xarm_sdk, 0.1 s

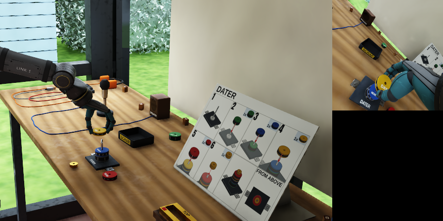R 447 -256 907, 0 -1 -100, 92 -38 0, 37, tips 12 14 104, 21 63 105, 5 64 105. Base. Camera -382 -1380 1459, 67 67 -33, 71 -70 4
arm.set_servo_cartesian([446.7, -256.0, 907.5, 179.8, 0.3, 67.6])
arm.set_gripper_position(390)
arm.move_thumb(12.4, 14.0, 104.2)
arm.move_index(20.6, 63.1, 105.1)
arm.move_middle(5.1, 64.2, 105.3)
base.move(0.0, 0.0, 0.0)

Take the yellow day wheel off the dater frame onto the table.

arm.set_servo_cartesian([450.2, -198.6, 911.8, 179.8, 0.3, 67.6])
arm.set_gripper_position(235)
arm.move_thumb(13.9, 26.6, 102.3)
arm.move_index(19.8, 56.5, 104.0)
arm.move_middle(5.1, 57.3, 103.7)
base.move(0.0, 0.1, 0.0)
